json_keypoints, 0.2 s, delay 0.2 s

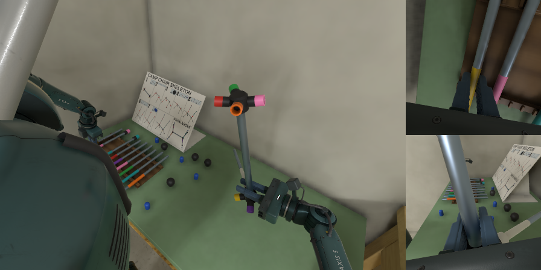R 483 -27 209, -19 97 -16, 96 22 20, 18. L 245 664 28, -4 17 -98, 22 -96 -18, 11. Base. Camera 121 -186 677, 57 55 -61, 74 -67 8
{"right": {"points": [505.6, -142.9, 228.2, 464.5, -30.9, 205.1, 501.0, -22.5, 212.6]}, "left": {"points": [249.2, 643.6, 145.7, 248.2, 649.6, 24.8, 241.4, 679.3, 30.3]}, "base": [0.0, 0.0, 0.000]}

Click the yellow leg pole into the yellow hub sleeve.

{"right": {"points": [505.6, -143.1, 228.3, 473.2, -29.1, 207.2, 492.3, -24.6, 211.1]}, "left": {"points": [250.4, 641.5, 176.8, 249.5, 650.0, 56.6, 244.9, 669.2, 59.7]}, "base": [-0.1, 0.0, 0.000]}
